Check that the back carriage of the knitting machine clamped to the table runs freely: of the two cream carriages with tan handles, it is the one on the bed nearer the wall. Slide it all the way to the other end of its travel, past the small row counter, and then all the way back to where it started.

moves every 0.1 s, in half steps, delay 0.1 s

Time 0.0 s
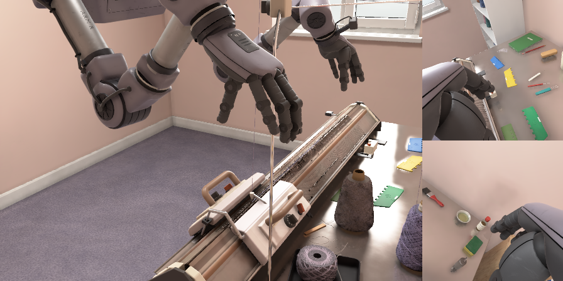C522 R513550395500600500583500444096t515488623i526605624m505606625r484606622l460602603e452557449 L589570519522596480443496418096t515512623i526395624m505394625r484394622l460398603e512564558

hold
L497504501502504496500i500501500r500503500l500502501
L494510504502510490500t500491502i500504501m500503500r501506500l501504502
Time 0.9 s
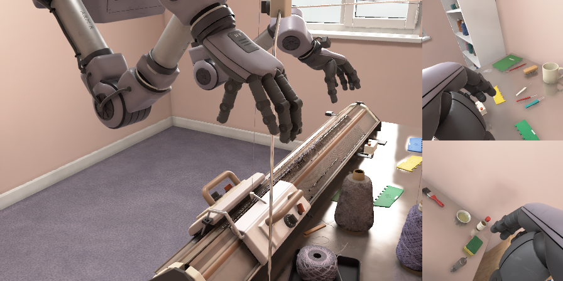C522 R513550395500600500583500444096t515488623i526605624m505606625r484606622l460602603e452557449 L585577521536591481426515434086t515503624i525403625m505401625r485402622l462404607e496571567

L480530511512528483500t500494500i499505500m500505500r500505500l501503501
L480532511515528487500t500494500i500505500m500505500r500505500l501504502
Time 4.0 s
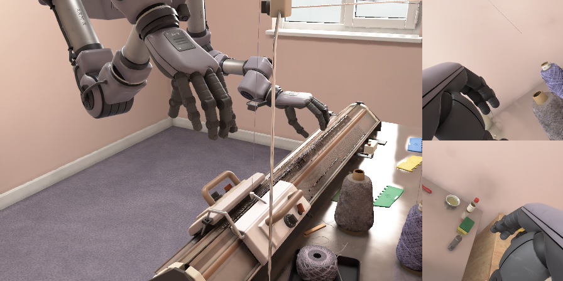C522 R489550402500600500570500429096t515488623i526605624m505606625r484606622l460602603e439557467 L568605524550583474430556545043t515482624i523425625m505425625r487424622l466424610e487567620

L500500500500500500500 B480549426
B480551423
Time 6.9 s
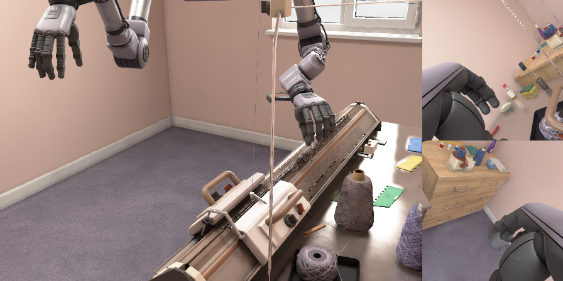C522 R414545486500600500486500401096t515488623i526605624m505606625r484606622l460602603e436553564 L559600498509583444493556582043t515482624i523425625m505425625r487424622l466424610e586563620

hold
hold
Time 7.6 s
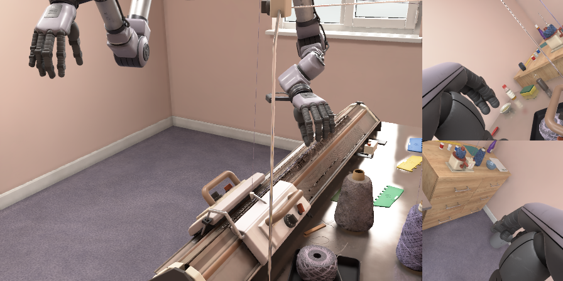C522 R414545486500600500486500401096t515488623i526605624m505606625r484606622l460602603e436552565 L557601495510583445493556582043t515482624i523425625m505425625r487424622l466424610e584563619

L450518426
L444522419
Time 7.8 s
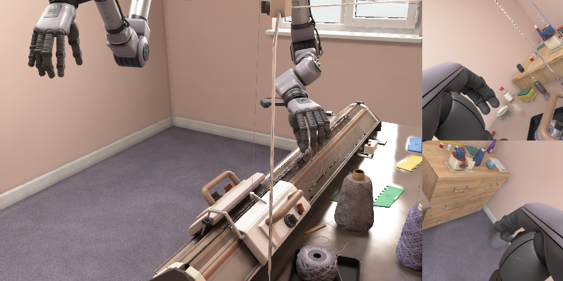C522 R414545486500600500486500401096t515488623i526605624m505606625r484606622l460602603e436552564 L553602488510583445493556582043t515482624i523425625m505425625r487424622l466424610e578566613

L445524421
L447532422
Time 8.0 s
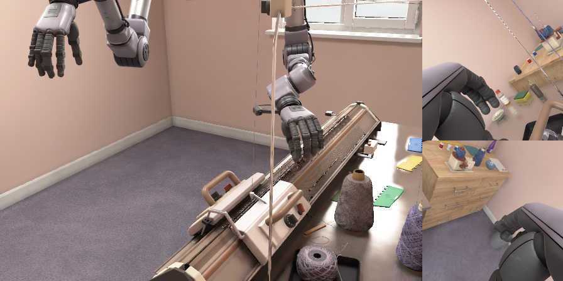C522 R414545486500600500486500401096t515488623i526605624m505606625r484606622l460602603e436552565 L546605479510583445493556582043t515482624i523425625m505425625r487424622l466424610e570568605

L449536421
L454544425
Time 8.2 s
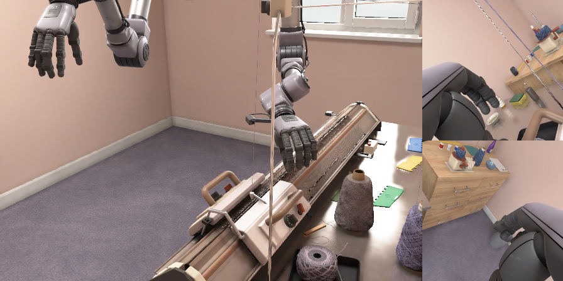C522 R414545486500600500486500401096t515488623i526605624m505606625r484606622l460602603e436552565 L541609470510583445493556582043t515482624i523425625m505425625r487424622l466424610e563569597

L461552430
L471554441
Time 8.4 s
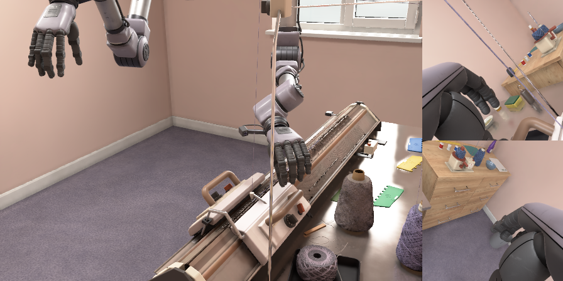C522 R414545486500600500486500401096t515488623i526605624m505606625r484606622l460602603e436552565 L536613462510583444493556582043t515482624i523425625m505425625r487424622l466424610e557568588

L482552451
L493544466
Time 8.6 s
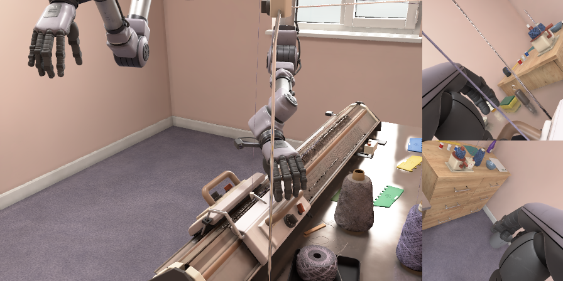C522 R414545486500600500486500401096t515488623i526605624m505606625r484606622l460602603e436552565 L533619456509583444493556582043t515482624i523425625m505425625r487424622l466424610e553566579

L496536474t500498500i500501500m500502500r500502500l500501500
L499526482t500495500i500505500m500505500r500505500l501504500
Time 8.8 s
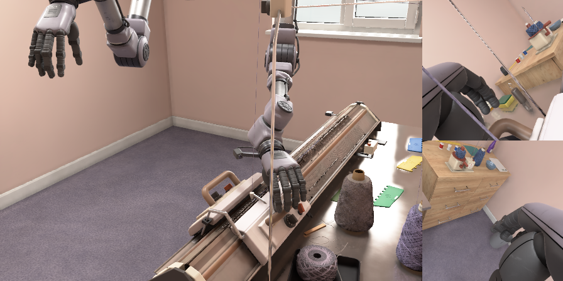C522 R414545486500600500486500401096t515488623i526605624m505606625r484606622l460602603e436552565 L532624452509583444493556582043t515482624i523425625m505425625r487424622l466424610e550564572

L503518488t500492500i499508500r501508500l502507500
Lt500496500i500505500m500505500r500505500l501504500
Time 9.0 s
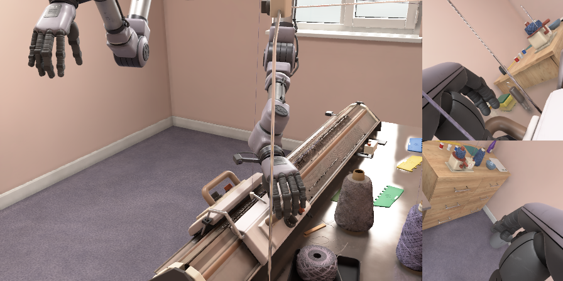C522 R414545486500600500486500401096t515488623i526605624m505606625r484606622l460602603e436552565 L532627451509583444493556582036t515479624i523428625m505428625r487427622l466426610e549562568

L501502498t500497500i500505500m500505500r500505500l501504500
Lt500497500m500505500r500504500l501504500
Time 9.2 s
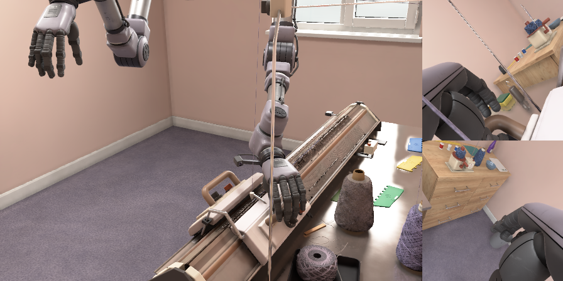C522 R414545486500600500486500401096t515488623i526605624m505606625r484606622l460602603e436552565 L533627450509583444493556582030t515476624i522431625m505431625r487431622l467429610e548562567

L500500500i500504500m500505500r500505500l501505500
Lt500496500i500505500m500505500r500505500l501505500
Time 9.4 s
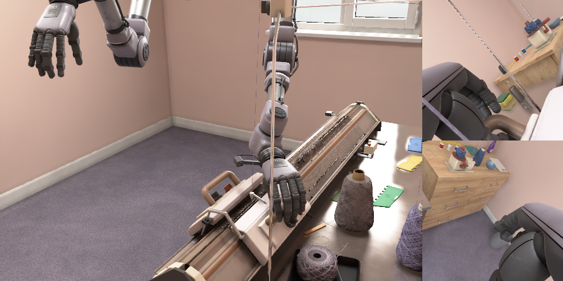C522 R414545486500600500486500401096t515488623i526605624m505606625r484606622l460602603e436552564 L533627450509583444493556582025t515474624i522434625m505434625r488434622l468432610e548562567

Lt500496500i500505500m500505500r500505500l501506500
Lt500496500i500505500m500505500r500505500l501506500
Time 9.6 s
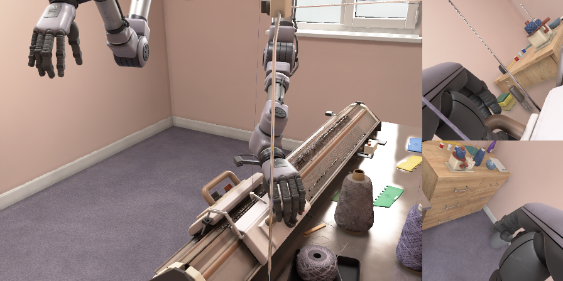C522 R414545486500600500486500401096t515488623i526605624m505606625r484606622l460602603e436552565 L533627450509583445493556582020t515472624i522437625m505437625r488437622l468435610e548562567

Lt500501500i500505500m500505500r500505500l501506500
Li500505500m500505500r500505500l501506500
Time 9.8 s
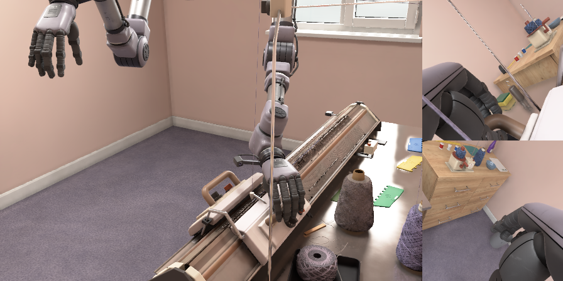C522 R414545486500600500486500401096t515488623i526605624m505606625r484606622l460602603e436552565 L533627450509583445493556582016t515471624i522439625m505440625r488440622l469439610e548562567

Li500501500m500505500r500505500l501506500
Li500499500m500505500r500505500l501506500
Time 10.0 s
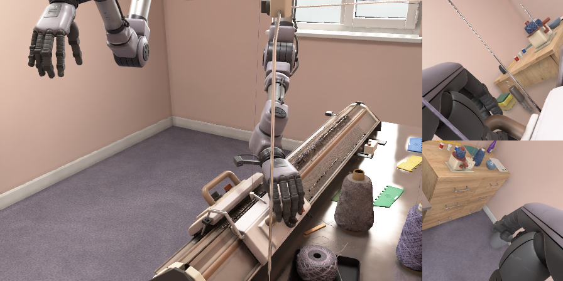C522 R414545486500600500486500401096t515488623i526605624m505606625r484606622l460602603e436552564 L533627450509583444493556582016t514473624i521441626m505443625r488443622l470443610e548562567

Lm500505500r500505500
Lt501493499i500505499m500501499
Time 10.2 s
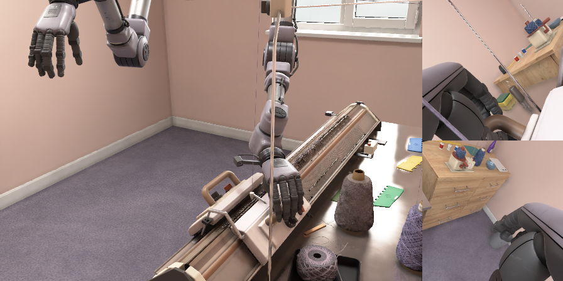C522 R414545486500600500486500401096t515488623i526605624m505606625r484606622l460602603e436552564 L533627450509583444493556582015t514473624i522440626m505446626r489446622l471447610e548562567

Lt502485496i499510497m500502497
Lt502485496r500501500
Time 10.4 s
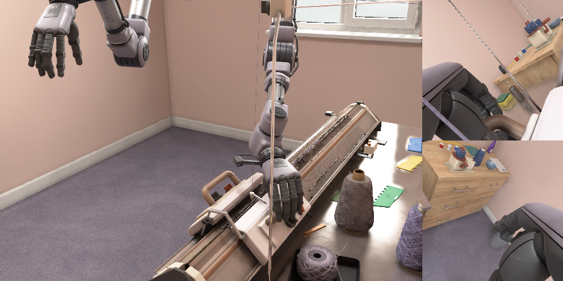C522 R414545486500600500486500401096t515488623i526605624m505606625r484606622l460602603e436552565 L533627450509583445493556582012t515471624i521441626m505446626r489448622l471448610e548562567

Lt502485495i499510496m500504497
Lt502483495i499512496m500505498
Lt503482494i499513495m500506498
Lt503480493i499514494
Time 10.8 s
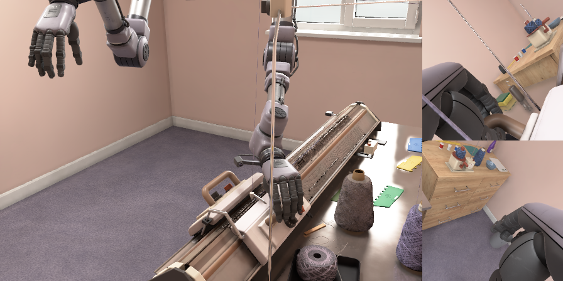C522 R414545486500600500486500401096t515488623i526605624m505606625r484606622l460602603e436552564 L533627450509583445493556582008t514468623i521442626m505447625r489449622l471448610e548562567

Lt504478492i499517494m500508497r500501500l500501500
L501498503t504475491i499518493r500502500l500502500
L506498511t505472489i498519492m500508496
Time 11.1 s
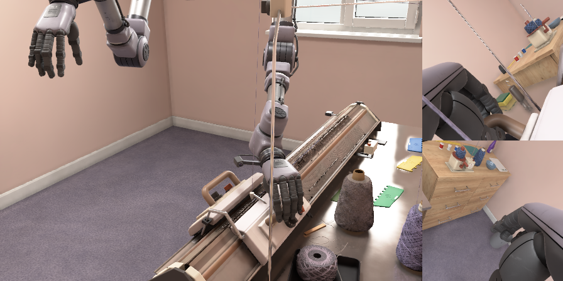C522 R414545486500600500486500401096t515488623i526605624m505606625r484606622l460602603e436552564 L533627450509583445493556582007t514467623i521442626m505448625r489450622l471448610e548562567

L516500524i498520492
L529500543t505472488i498522491m500511495r500502500l500502500
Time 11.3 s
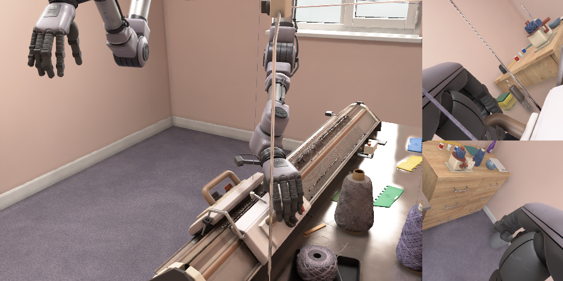C522 R414545486500600500486500401096t515488623i526605624m505606625r484606622l460602603e436552564 L533627451509583444493556582007t514466623i521442626m505447625r489451622l471450610e549562568

L542498564i498523490r500502500
L552498580
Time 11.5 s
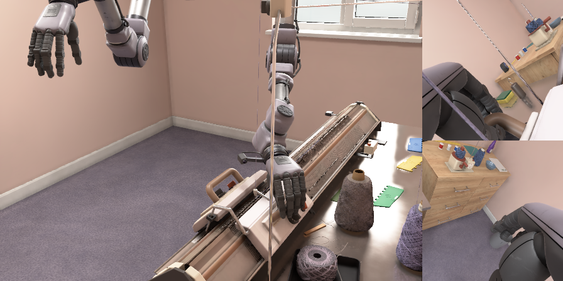C522 R414545486500600500486500401096t515488623i526605624m505606625r484606622l460602603e436552564 L536627456509583444493556582006t515466623i521441626m505448626r489452622l471450610e551564573

L561500590
L562500593
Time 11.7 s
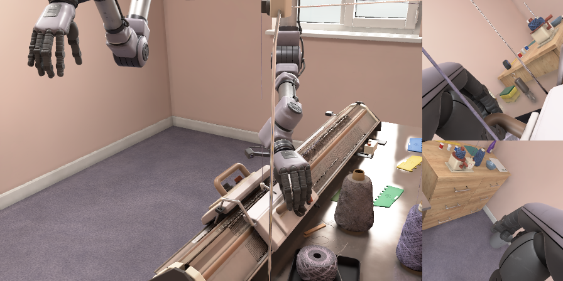C522 R414545486500600500486500401096t515488623i526605624m505606625r484606622l460602603e436552564 L542627464509583445493556582006t515466624i521442626m505448626r489453622l472451610e556567582

L563498595
L563498595
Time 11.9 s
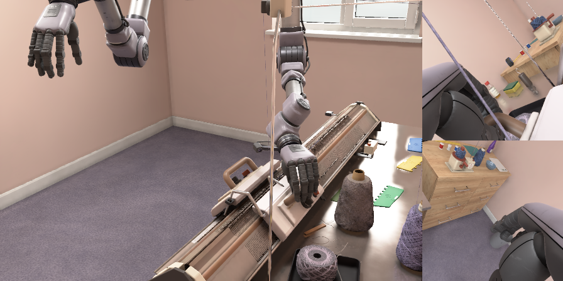C522 R414545486500600500486500401096t515488623i526605624m505606625r484606622l460602603e436552564 L549627474509583444493556582006t515466623i521442626m505448626r489453622l472451610e562569592

L564498598
L563498595
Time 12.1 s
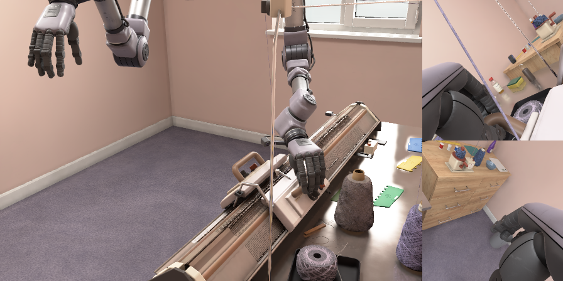C522 R414545486500600500486500401096t515488623i526605624m505606625r484606622l460602603e436552564 L555627483509583444493556582006t515466623i521442626m505448626r489453622l472451610e568568601

L563500595
L564500598
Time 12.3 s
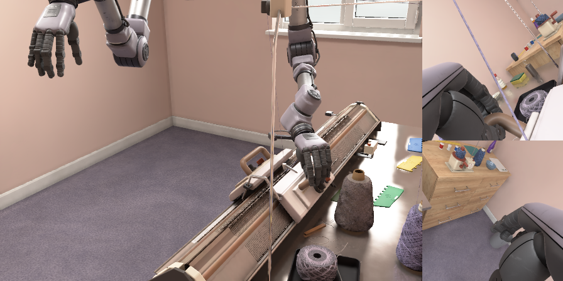C522 R414545486500600500486500401096t515488623i526605624m505606625r484606622l460602603e436552564 L561627492509583444493556582006t515466623i521441626m505448626r489453622l472451610e575567610

L568500604
L568498604t503474489i498525489
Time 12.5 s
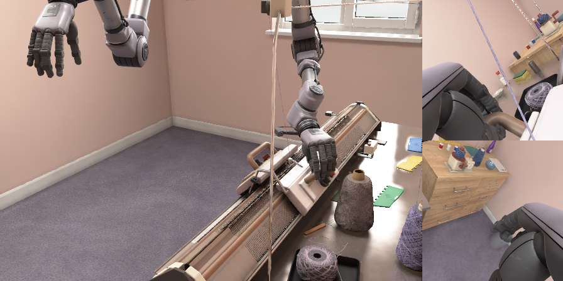C522 R414545485500600500486500401096t515488623i526605624m505606625r484606622l460602603e436552564 L567627501509582444493557582006t515465623i521441627m505448626r489453622l472451610e580564618

L570498605t503472488i498523491m500509495
L571498607
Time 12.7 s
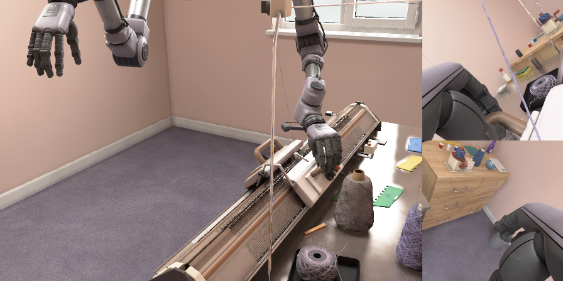C522 R414545485500600500486500401096t515488623i526605624m505606625r484606622l460602603e436552564 L573627510508582444493557582006t516465623i522440627m505448626r489453622l472451610e585561625

L572498610
L569498607
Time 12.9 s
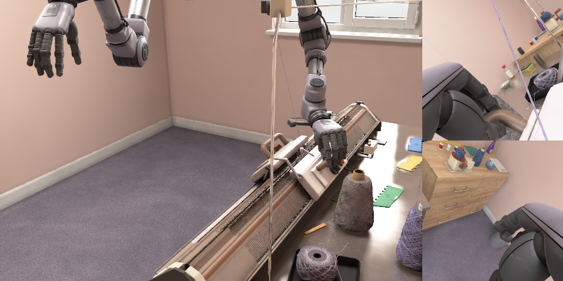C522 R414545485500600500486500401096t515488623i526605624m505606625r484606622l460602603e436552564 L580628520508582444493557582005t517463623i522438628m505448626r489453622l472451610e590556632

L571496607
L570496609
